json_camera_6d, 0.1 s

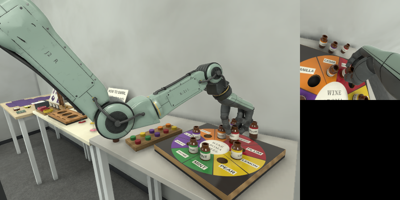R 332 115 649, 8 97 24, 98 -12 16, 25, tips 19 32 149, 31 75 150, 8 77 150, -14 52 67. Base. Camera 384, -8 -97 -24
{"arm": {"position": [0.332, 0.115, 0.649], "rotation": [-0.187, -0.226, 0.956, 0.979, -0.122, 0.162], "gripper": 0.025, "thumb": [0.019, 0.032, 0.149], "index": [0.031, 0.075, 0.150], "middle": [0.008, 0.077, 0.150], "ring": [-0.014, 0.052, 0.067]}, "base": [0.000, 0.000, 0.000]}

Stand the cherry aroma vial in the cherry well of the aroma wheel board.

{"arm": {"position": [0.333, 0.126, 0.652], "rotation": [-0.187, -0.226, 0.956, 0.979, -0.123, 0.162], "gripper": 0.010, "thumb": [0.021, 0.043, 0.147], "index": [0.030, 0.070, 0.149], "middle": [0.008, 0.072, 0.148], "ring": [-0.014, 0.052, 0.068]}, "base": [0.000, 0.000, 0.000]}
